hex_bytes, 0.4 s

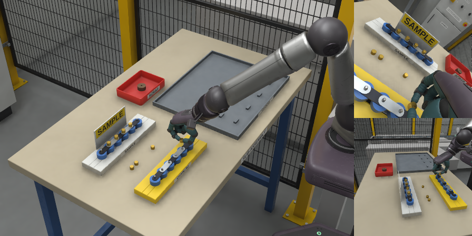R 17 1060 1189, 0 100 0, -84 0 55, 2, tips 18 34 106, 19 58 109, 7 44 65, -10 42 57, -22 41 52. Camera 1125, 0 63 78, 100 0 0

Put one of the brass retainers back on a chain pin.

80F7E0810800800800FE6800800800800800800800800800800800800800800800
